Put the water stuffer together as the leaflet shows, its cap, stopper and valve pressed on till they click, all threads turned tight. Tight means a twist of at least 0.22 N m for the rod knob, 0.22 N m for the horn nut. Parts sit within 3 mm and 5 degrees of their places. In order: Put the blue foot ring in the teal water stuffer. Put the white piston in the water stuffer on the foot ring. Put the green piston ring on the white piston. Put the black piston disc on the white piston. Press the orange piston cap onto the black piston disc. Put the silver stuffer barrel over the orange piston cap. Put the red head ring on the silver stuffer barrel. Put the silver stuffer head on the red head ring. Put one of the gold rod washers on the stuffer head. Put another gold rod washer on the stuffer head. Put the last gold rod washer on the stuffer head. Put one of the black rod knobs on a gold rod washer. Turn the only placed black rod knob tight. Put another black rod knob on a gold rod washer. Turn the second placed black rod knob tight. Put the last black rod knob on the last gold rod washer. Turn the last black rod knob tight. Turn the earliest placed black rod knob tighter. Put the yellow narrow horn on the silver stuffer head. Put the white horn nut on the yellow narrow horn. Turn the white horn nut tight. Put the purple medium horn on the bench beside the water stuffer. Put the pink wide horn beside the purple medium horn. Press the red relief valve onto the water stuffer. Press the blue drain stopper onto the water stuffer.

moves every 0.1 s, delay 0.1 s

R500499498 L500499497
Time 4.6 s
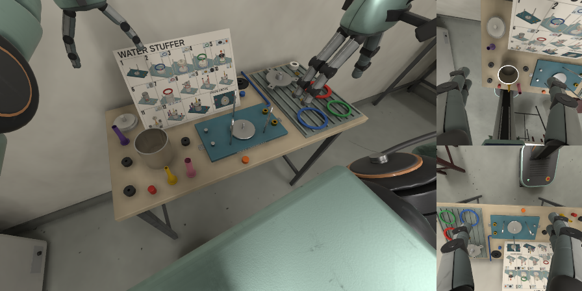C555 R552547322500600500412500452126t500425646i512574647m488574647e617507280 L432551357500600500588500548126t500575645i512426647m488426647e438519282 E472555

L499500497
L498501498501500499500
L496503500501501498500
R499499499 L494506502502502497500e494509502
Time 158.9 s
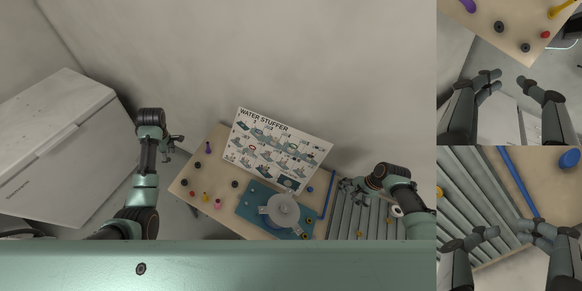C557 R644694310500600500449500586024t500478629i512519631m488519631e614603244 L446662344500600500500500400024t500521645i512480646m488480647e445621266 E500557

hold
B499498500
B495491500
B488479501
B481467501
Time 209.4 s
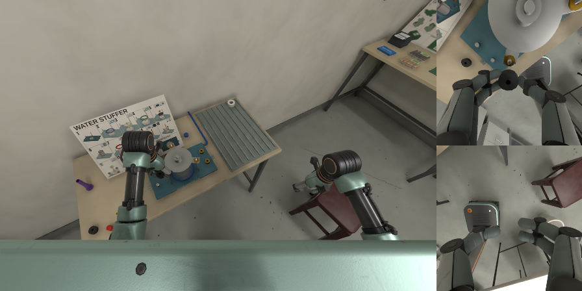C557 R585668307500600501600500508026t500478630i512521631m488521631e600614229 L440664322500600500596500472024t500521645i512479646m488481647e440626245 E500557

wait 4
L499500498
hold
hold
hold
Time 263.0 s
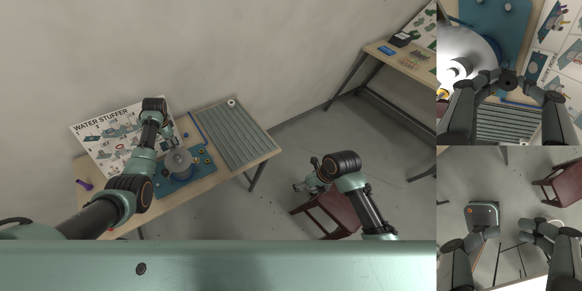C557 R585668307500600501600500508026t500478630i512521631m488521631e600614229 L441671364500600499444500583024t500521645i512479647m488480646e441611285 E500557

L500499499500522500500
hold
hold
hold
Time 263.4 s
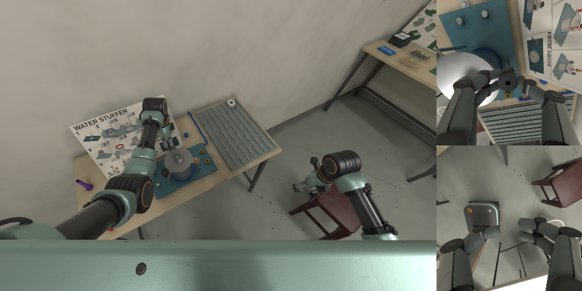C557 R585667307500600501600500508026t500478630i512521631m488521631e600614229 L442671364500600500476500597024t500521645i512479647m488480646e441611285 E500557

L499499499501495500500t500493498i500506498m500505499
L499499499501489500500t500499500i500501500m500501500
L499499499500476500500t500501500i500499500m500499500
L499499499500463500500t500503500i500498500m500498500
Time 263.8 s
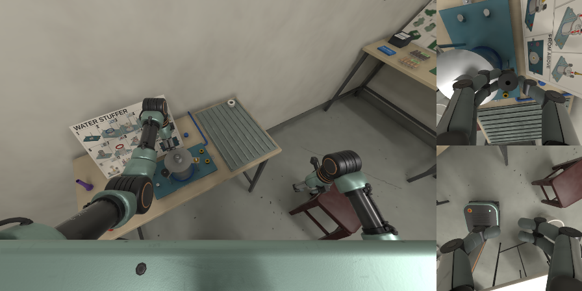C557 R585667307500600501600500508026t500478630i512521631m488521631e600614229 L441670364500600500469499595025t500521646i512478647m488479646e441611284 E500557

L499499499500453500500t500504500i500496500m500496500
L499499498500447500500
L499499498500445500500
L499499498500444500500m500500499
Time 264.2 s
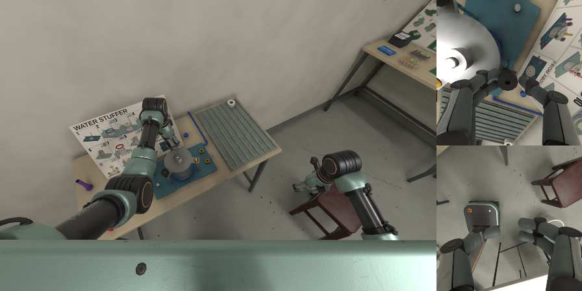C557 R585668307500600501600500508026t500478630i512521631m488521631e600614229 L441670364499600500417499556033t500525646i512475647m488475647e441611284 E500557

L499499498501445500500t500501500m500500499
L500499498501444500500m500500501
L500500498500444499500m500499501
L500499499500446499500
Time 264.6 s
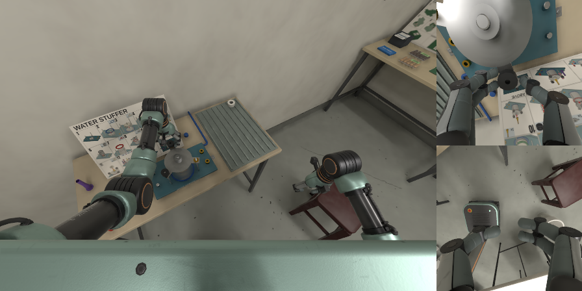C557 R585667307500600501600500508026t500478630i512521631m488521631e600614229 L441670364499600500403499476035t500526646i512474647m488475646e441611284 E500557

L499499499500444500500
L500499499500445500500
L500499498501444500500
L500499498501445500500
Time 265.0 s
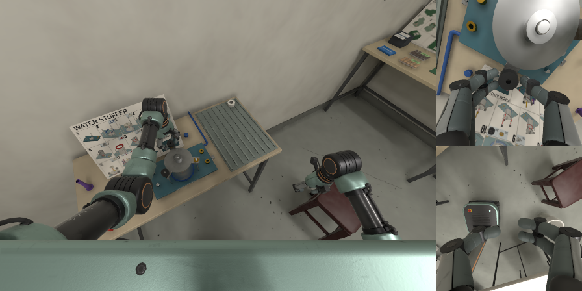C557 R585668307500600501600500508026t500478630i512521631m488521631e600614229 L441670364500600500461500408035t500527646i512474647m488474647e441611284 E500557

L500499499500444500500
L500499500500444500500
L500499499500445500500
L500499499500445500500
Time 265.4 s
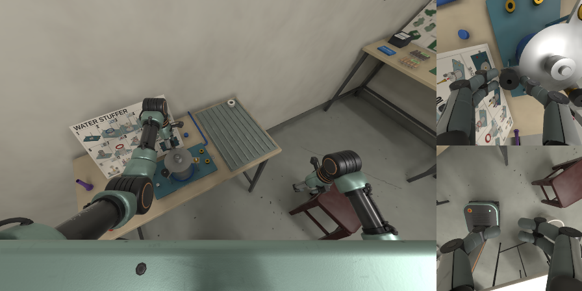C557 R585667307500600501600500508026t500478630i512521631m488521631e600614229 L442670364499600500532500405035t500527646i512474647m488474647e441611284 E500557

L500499499501444500500
L500499499501444500500
L500499499500445500500
L500499500500444500500
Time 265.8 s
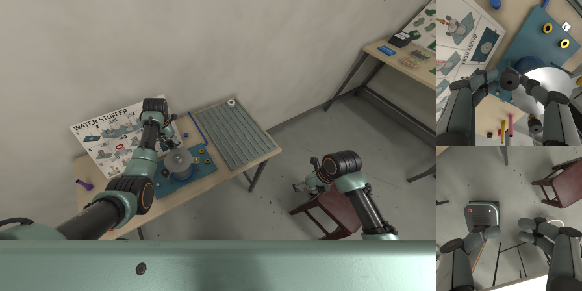C557 R585667307500600501600500508026t500478630i512521631m488521631e600614229 L442670364499600500595501469035t500527646i512474647m488474647e441611284 E500557

L500499500501444500500
L499499499501445500500
L499499499500445500500
L499500499500445500500
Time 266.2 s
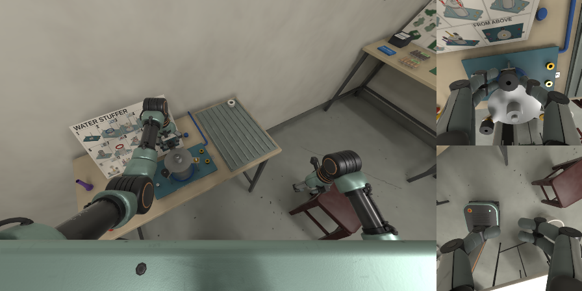C557 R585668307500600501600500508026t500478630i512521631m488521631e600614229 L442670364499600500592500540035t500527646i512474647m488474647e441611284 E500557

L499499499501445500500
L499499499501449500500
L499499499500469500500
L499499499500488500500
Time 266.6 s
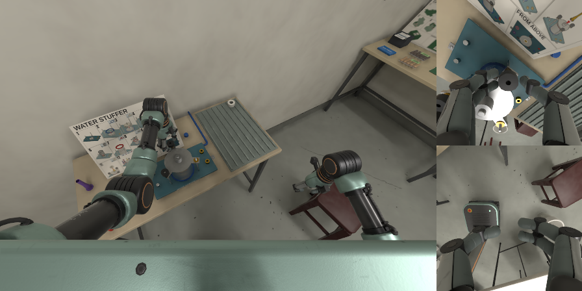C557 R585668307500600501600500508026t500478630i512521631m488521631e600614229 L442670364499600500535500594035t500527646i512474647m488474647e441611284 E500557

hold
hold
L499499499500503499500t500495500i500505500m500505500
L499499499500506499500t500494500i500506500
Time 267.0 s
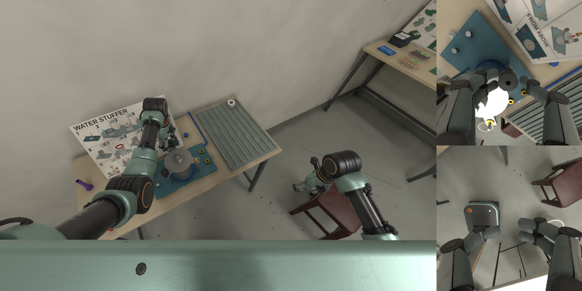C557 R585668307500600501600500508026t500478630i512521631m488521631e600614229 L442670364499600500525500597035t500527646i512474647m488474647e441611284 E500557

L500499499500508500500t500494500i500506500m500505500
L500499499500513500500t500499500i500506500m500505500
L500499498500529500500t500496499i500503499m500503499
L500500499500546500500t500491497i500507497m500506498
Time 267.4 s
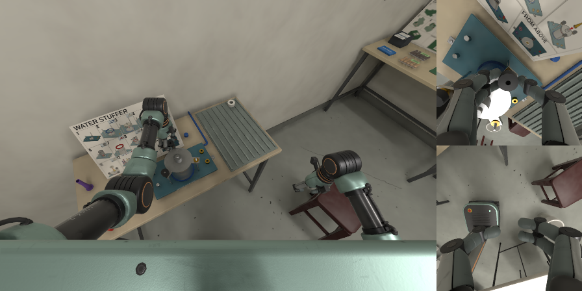C557 R585667307500600501600500508026t500478630i512521631m488521631e600614229 L442670364500600500538500593027t500522646i512478648m488479647e441611284 E500557

L500500499500554500500t500485495i500511496m500509497
L499499499500555500500t500485494i500511496m500509497
L499499498500554500500t500485494i500512496m500511496
L499499498500555500500
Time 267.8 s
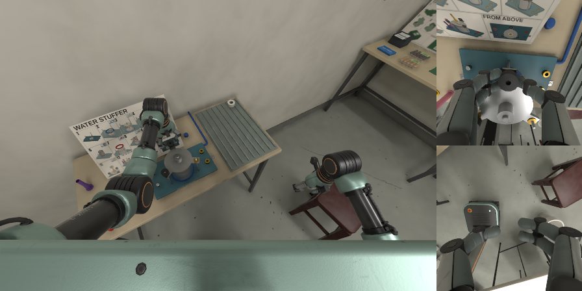C557 R585668307500600501600500508026t500478630i512521631m488521631e600614229 L442671364500600500591500542024t500521646i512480647m488480646e441611284 E500557

L499499498500556500500m500510497
L498499498500556500500
L498499498500555500500
L498499499500556500500
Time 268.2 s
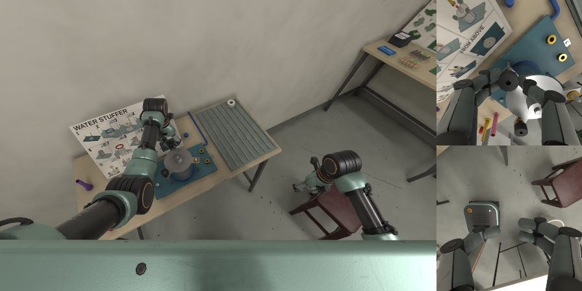C557 R585668307499600501600500508026t500478630i512521631m488521631e600614229 L442671364500600500593500463024t500521645i512480647m488480646e441611284 E500557

L498499499500556500500
L498499499500557500500
L498499499500556500500
L497499499500555500500
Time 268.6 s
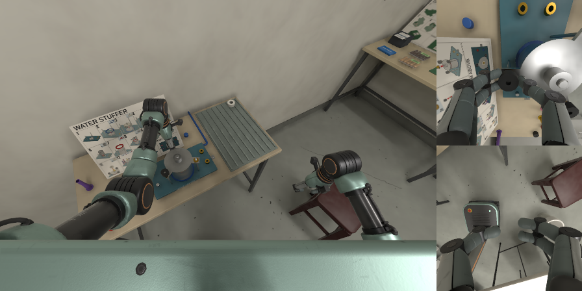C557 R585668307500600501600500508026t500478630i512521631m488521631e600614229 L442671364499600500534500406024t500521645i512480646m488480646e441611284 E500557

L497499500500555500500
L498499500500556500500
L498499500500555500500
L498499500500556500500
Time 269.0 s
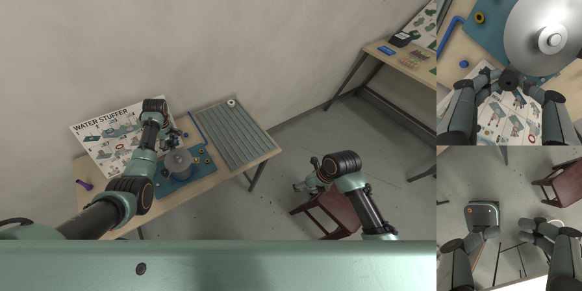C557 R585668307500600501600500508026t500478630i512521631m488521631e600614229 L441671364500600500454500411024t500521645i512480646m488480646e441611284 E500557

L498499500500556500500
L498499500500555500500
L498499501500555500500
L499499501500555500500
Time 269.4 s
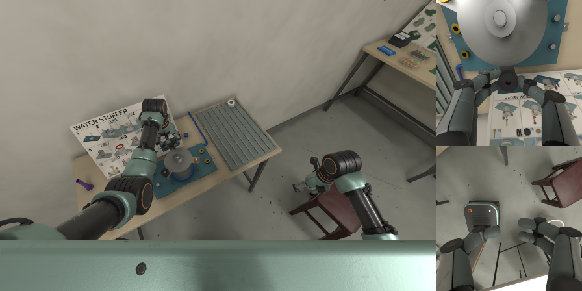C557 R585668307500600501600500508026t500478630i512521631m488521631e600614229 L441671364500600500403500474024t500521645i512480647m488480646e441611284 E500557

L499498500500555501500
L499498500500556501500
L499499500500556500500t500488496i500510497m500509497
L500499500500554500500t500489497m500508498
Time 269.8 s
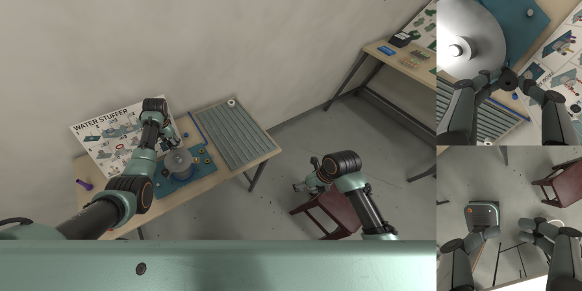C557 R585668307500600501600500508026t500478630i512521631m488521631e600614229 L441671364499600500416500554024t500520645i512480647m488480646e441611284 E500557

L500499500500546500500t500488496m500509497
L500499500500538500500t500489496i500509497m500508497
L499499499500521500500t500490497m500507498
L499499499500507500500
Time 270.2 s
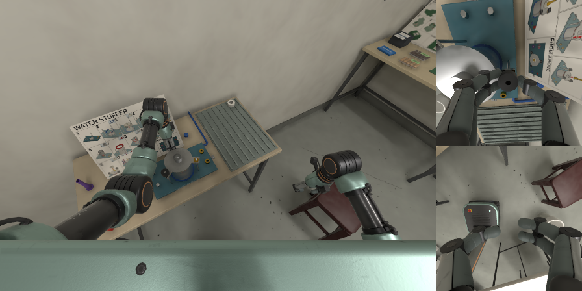C557 R585667307500600501600500508026t500478630i512521631m488521631e600614229 L442671364499600500474500596024t500521645i512479647m488479646e441611285 E500557

Lm500508498
hold
Lt500492497i500507498m500506498
L499499499501496500500t500497499i500502499m500502499
L499499499501489500500t500501500i500499500m500499500
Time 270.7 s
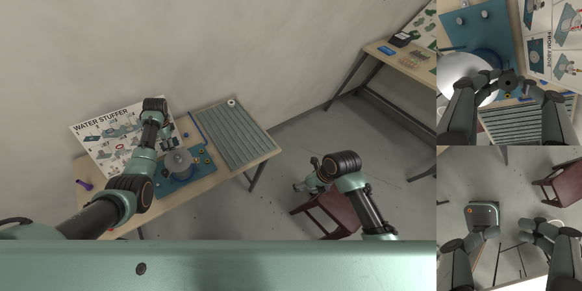C557 R585668307500600501600500508026t500478630i512521631m488521631e600614229 L441671364499600500475500597025t500521646i512479647m488479646e441611284 E500557

L499499499500476500500t500502500i500498500m500498500
L499499499500463500500t500503500i500497500m500497500
L499499499500454500500t500504500i500496500m500496500
L499499498500448499500i500497500
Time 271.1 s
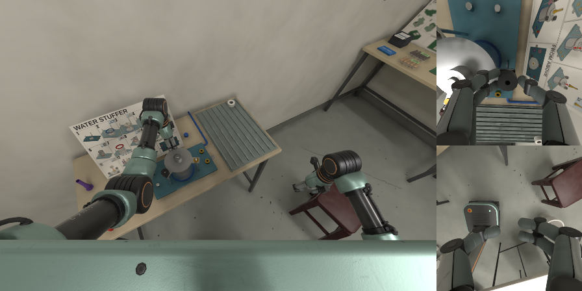C557 R585668307500600501600500508026t500478630i512521631m488521631e600614229 L441671364499600500437499578031t500524646i512476647m488476647e441611284 E500557

L499499498500445499500t500503500i500499500m500499500
L499499498500444500500
L500499498500445500500
L500499498501445500500
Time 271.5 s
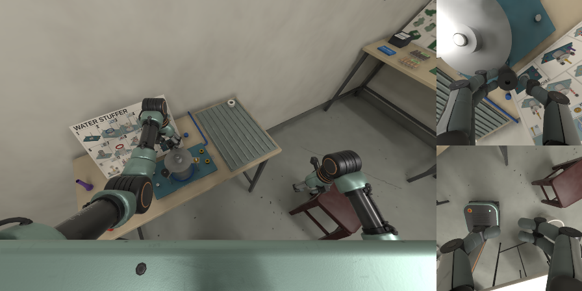C557 R585667307500600501600500508026t500478630i512521631m488521631e600614229 L441671364500600500402500518036t500527646i512474647m488474647e441611284 E500557

L500500498500444500500
L500499498500445500500
L500499499500446500500
L500499499500444500500
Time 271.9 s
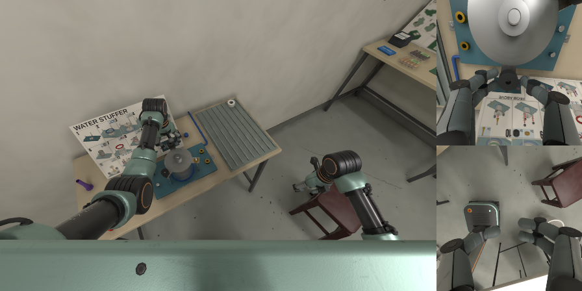C557 R585668307500600501600500508026t500478630i512521631m488521631e600614229 L441671364500600500420500440036t500527646i512474647m488474647e441611284 E500557

L500499499501444500500
L500499498501444500500
L500499498500444500500
L500499499500446500500
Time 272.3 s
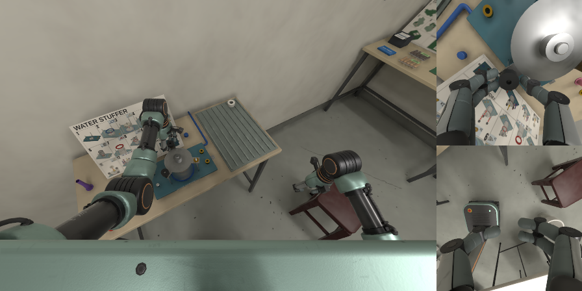C557 R585668307500600501600500508026t500478630i512521631m488521631e600614229 L442671364499600500492500400036t500527646i512474647m488474647e441611284 E500557

L500499500501445500500
L500499499501444500500
L500499499500445499500
L500499499500445499500
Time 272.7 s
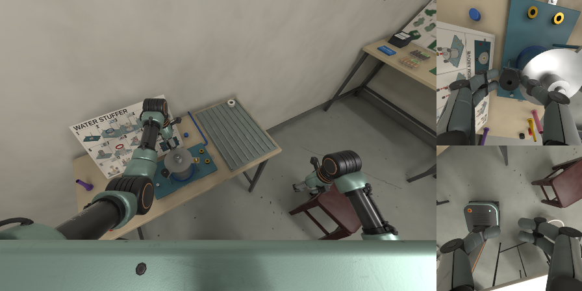C557 R585668307500600501600500508026t500478630i512521631m488521631e600614229 L442671364499600500567501426036t500527646i512474647m488474647e441611284 E500557

L499499500500445500500
L499499500500444500500
L499499500501445500500
L499499499501445500500
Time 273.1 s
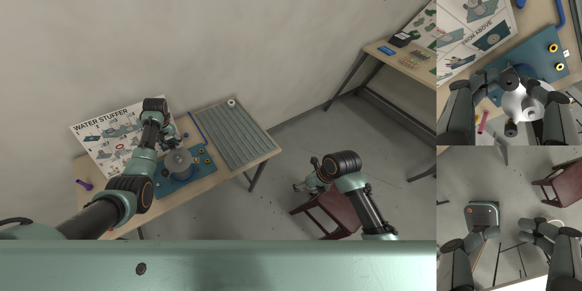C557 R585667307500600501600500508026t500478630i512521631m488521631e600614229 L442671364500600500600500500036t500527646i512474647m488474647e441611284 E500557

L500499499500444500500
L499499499500445500500
L499499499500445500500
L499499499500449500500
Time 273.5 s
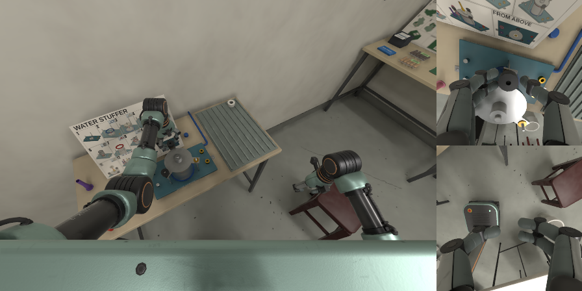C557 R585667307500600501600500508026t500478630i512521631m488521631e600614229 L442671364500600500568500573036t500527646i512474647m488474647e441611284 E500557

L499499499500468500500
hold
hold
L500499499500500500500
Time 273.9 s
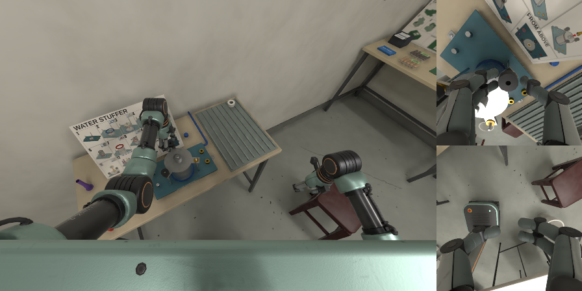C557 R585668307500600501600500508026t500478630i512521631m488521631e600614229 L442671364500600500526500597036t500527646i512474647m488474647e441611284 E500557

hold
Lt500495500i500505500m500504500
L499499499500503500500t500494500i500506500m500505500
L499499499500506500500t500494500m500505500
L499499499500508500500t500497500i500506500m500505500
L500499498500513500500t500497499i500503499m500502500
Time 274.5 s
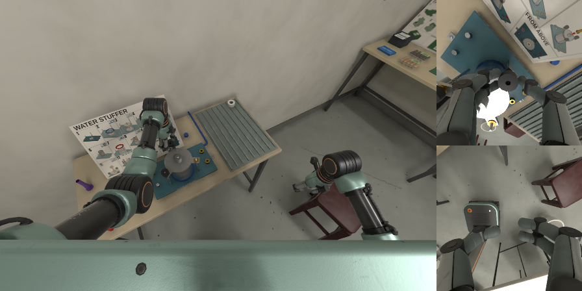C557 R585668307500600501600500508026t500478630i512521631m488521631e600614229 L442671364499600500530500596028t500523646i512478647m488478647e441611285 E500557

L500499498500529500500t500491497i500506498m500505498
L500500499500546500500t500486495i500510496m500508497
L500500499500554500500t500484494i500511496m500509497
L499499498500556500500t500488496i500510497m500507498
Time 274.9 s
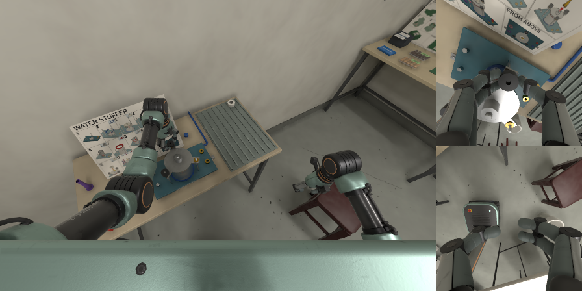C557 R585668307500600501600500508026t500478630i512521631m488521631e600614229 L442671364499600500573501568025t500521645i512479647m488480646e441611284 E500557

L499499498500556500500
L499499498500556500500
L499499498500556500500t500487495i500511496m500508497
L498499498500555500500
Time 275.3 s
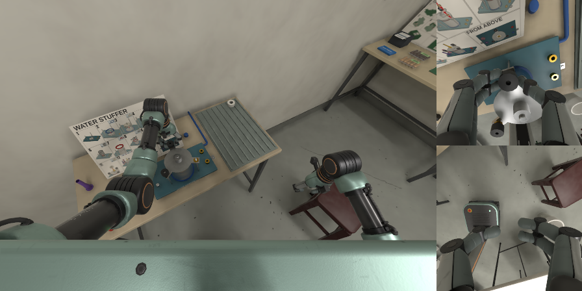C557 R585668307499600501600500508026t500478630i512521631m488521631e600614229 L442671364499600500600501502025t500521645i512479647m488480646e441611284 E500557

L498499498500555500500t500486495
L498499499499555500500
L498499499499556500500
L498499499500555500500
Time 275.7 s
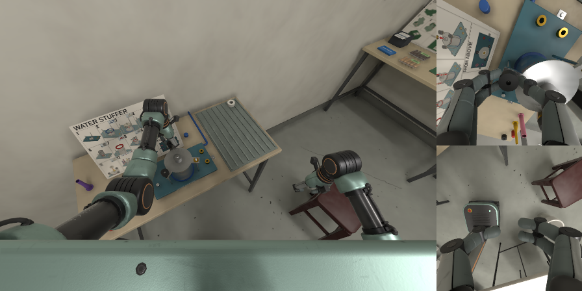C557 R585668307499600501600500508026t500478630i512521631m488521631e600614229 L442671364499600500569500427024t500521645i512480646m488480646e441611284 E500557

L498499499500555500500
L498499499500554500500
L497499499500555500500
L497499500500556500500
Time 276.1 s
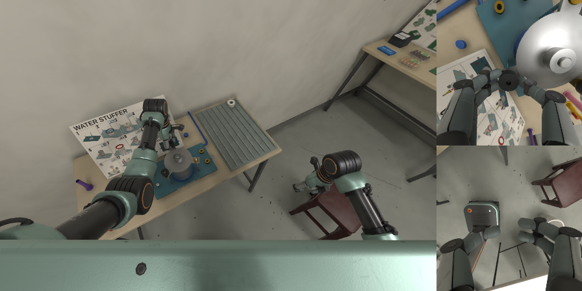C557 R585668307500600501600500508026t500478630i512521631m488521631e600614229 L442671364500600500483500401024t500521645i512480646m488480646e441611284 E500557

L498499500500556500500
L498499500500555500500
L498499500500555500500
L498499500500555500500
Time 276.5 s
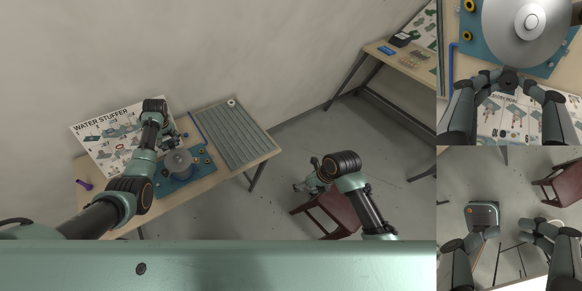C557 R585668307500600501600500508026t500478630i512521631m488521631e600614229 L441671364500600500422500438024t500521645i512479646m488480646e441611284 E500557

L498499501500555500500
L499499501500556500500
L499499500500556500500
L499499500500555500500
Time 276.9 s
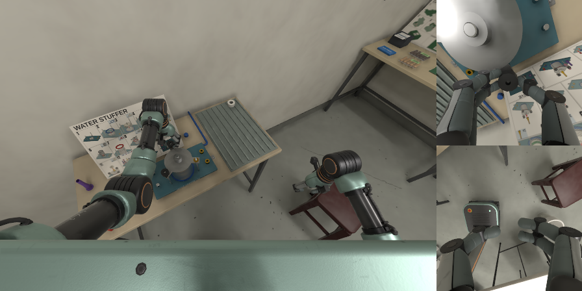C557 R585668307500600501600500508026t500478630i512521631m488521631e600614229 L441671364500600500401500516024t500521645i512479646m488480646e441611284 E500557

L500499500500555500500
L500499500500554500500
L500499499500547500500
L500499499501536500500
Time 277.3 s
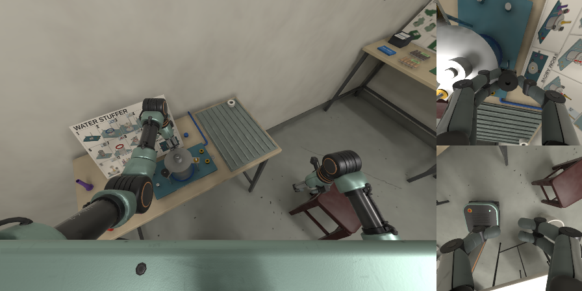C557 R585668307500600501600500508026t500478630i512521631m488521631e600614229 L441671364500600500452500588024t500521645i512479646m488479646e441611285 E500557

L500499499501520500500
L499498499500507500500
hold
hold
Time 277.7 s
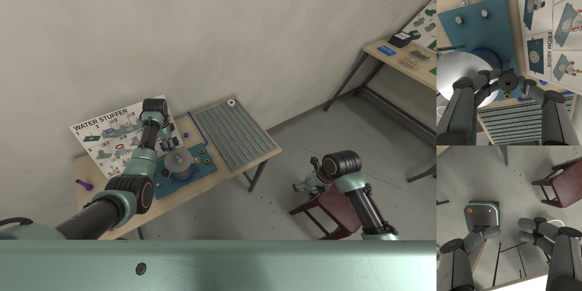C557 R585667307500600501600500508026t500478630i512521631m488521631e600614229 L442671364500600500476500597024t500521645i512479646m488480646e441611284 E500557

hold
hold
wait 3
L499498499500496500500t500493498i500506498m500505499
L499498499500489500500t500501500i500501500m500501500
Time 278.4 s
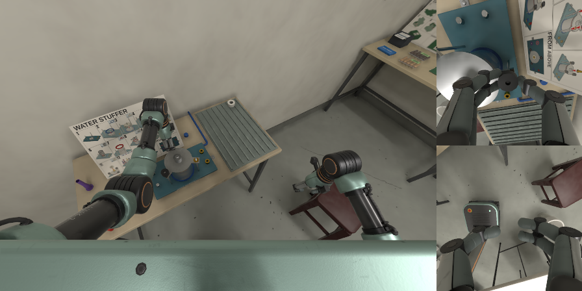C557 R585668307500600501600500508026t500478630i512521631m488521631e600614229 L441671364500600500473500596025t500521645i512479646m488479646e441611284 E500557

L499498499500476500500t500501500i500499500m500499500
L498498499501464500500t500502500i500497500m500497500
L498499498501453500500t500503500i500496500m500497500
L499499498500447500500
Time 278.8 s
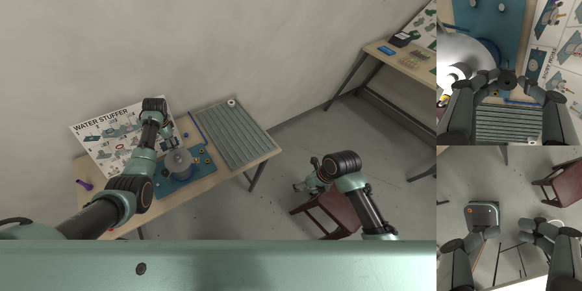C557 R585668307500600501600500508026t500478630i512521631m488521631e600614229 L441671364499600500438499578030t500523646i512476647m488476647e441611284 E500557

L500499498500444500500i500499500m500499500
L500499499500445500500m500500499
L500500498500444499500t500501500
L499499498500445499500m500499500
